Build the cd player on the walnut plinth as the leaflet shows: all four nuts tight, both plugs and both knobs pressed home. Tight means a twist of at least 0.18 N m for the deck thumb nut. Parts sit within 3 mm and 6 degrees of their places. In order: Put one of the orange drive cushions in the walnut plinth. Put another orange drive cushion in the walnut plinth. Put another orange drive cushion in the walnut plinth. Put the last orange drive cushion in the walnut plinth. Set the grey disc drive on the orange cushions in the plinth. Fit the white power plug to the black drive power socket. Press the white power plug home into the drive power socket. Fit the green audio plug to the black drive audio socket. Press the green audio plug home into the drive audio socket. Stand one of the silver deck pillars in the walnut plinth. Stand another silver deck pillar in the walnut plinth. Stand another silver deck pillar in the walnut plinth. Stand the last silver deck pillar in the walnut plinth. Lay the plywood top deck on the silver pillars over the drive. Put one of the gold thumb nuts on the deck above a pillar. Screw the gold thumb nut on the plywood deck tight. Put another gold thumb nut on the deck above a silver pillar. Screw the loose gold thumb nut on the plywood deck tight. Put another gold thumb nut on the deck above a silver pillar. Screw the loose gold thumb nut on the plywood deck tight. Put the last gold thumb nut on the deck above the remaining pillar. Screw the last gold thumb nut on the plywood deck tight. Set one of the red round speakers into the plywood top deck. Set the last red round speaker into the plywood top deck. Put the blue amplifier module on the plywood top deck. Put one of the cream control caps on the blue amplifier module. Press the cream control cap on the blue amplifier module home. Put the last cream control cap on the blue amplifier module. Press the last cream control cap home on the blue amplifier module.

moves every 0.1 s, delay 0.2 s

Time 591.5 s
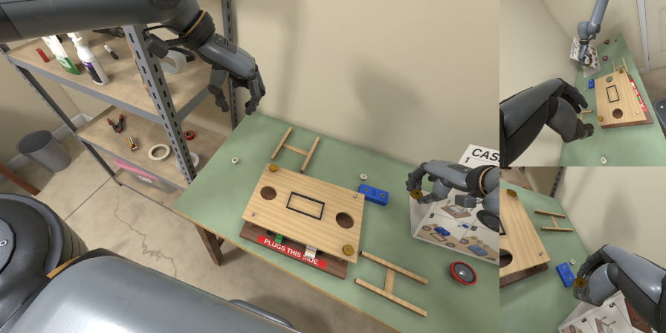C553 R604624326500600500483500599017t517528623i525563624m506560625r486543556e627547217 L492575346500600500400500498032t517478623i526429625m506429625r487460566e395526299

R484499506500482500500
R484500506500482501500
R486500505500481501500
R486501504500481500500
R487502504500481500500t500512497
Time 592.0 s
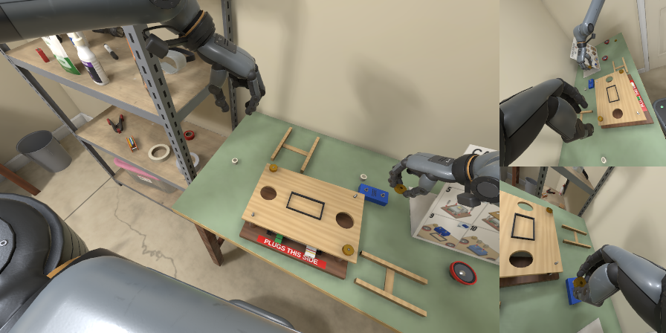C553 R595623329499600500450499587017t517528623i525563624m506560625r486543556e628549224 L492575346500600500400500498032t517478623i526429625m506429625r487460566e395526299

R488502504500482500500t500513497i500494499
R489502504500482500500
R490503504499481500500t501513497
R490504504499481500500e497509518
R490504504500482500500m500493497e496507520
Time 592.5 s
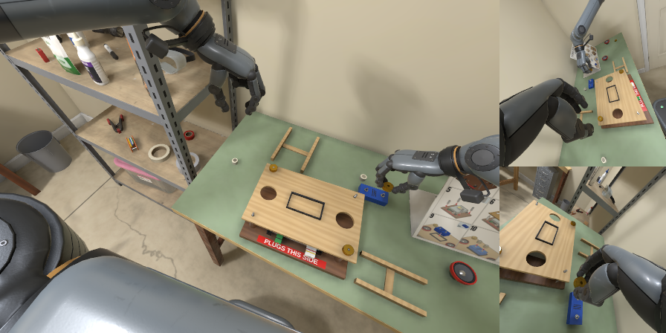C553 R588625331500600500423500564017t516528623i525563625m506560625r486543556e627554232 L492575346500600500400500498032t517478623i526429625m506429625r487460566e395526299

R491504504500482500500t502515496i499493498m500492497
R491504504500481500500
R492505504500481500500t502516495
R492505504500482500500
R492506503500482500500
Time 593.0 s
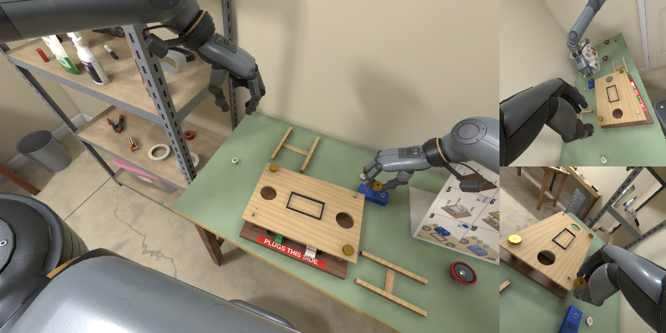C553 R583627333500600500406500534016t516529623i525563625m506560625r486543556e625559242 L492575346500600500400500498032t517478623i526429625m506429625r487460566e395526299

R492507503500482500500t501513497m500493497
R493507503499482500500t501510498i500494498m500494498
R494508503499482500500
R494510503500484500500
R496507502500490500500i500495499
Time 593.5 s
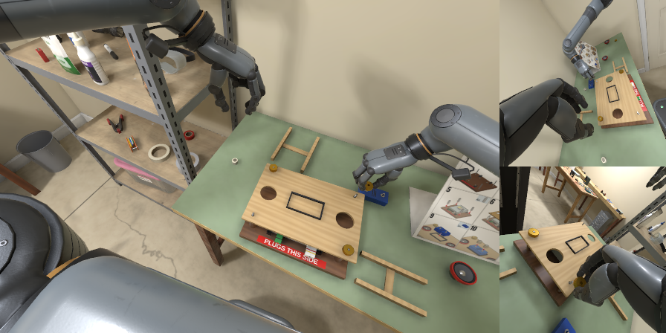C553 R579631335500600500400500500017t516528624i525563625m506560625r486543556e620564252 L492575346500600500400500498032t517478623i526429625m506429625r487460566e395526299

R499502501
hold
hold
hold
hold
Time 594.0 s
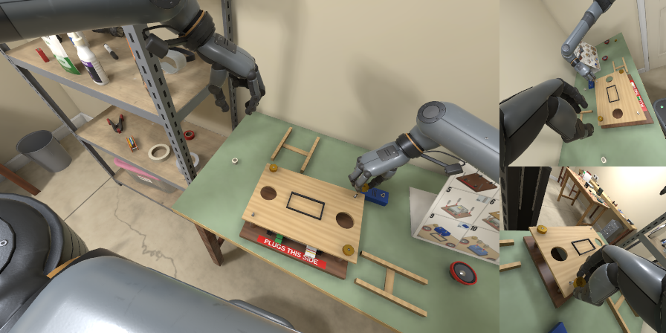C553 R578633336500600500401500487017t516528624i525563625m506560625r486543556e617567258 L492575346500600500400500498032t517478623i526429625m506429625r487460566e395526299

R496507495505500502500
R493514490509500504500e509502481
R494513492507500503500t502512497i500494498e506502487
R496507498e500504498
R497505501
R497505502i500495498
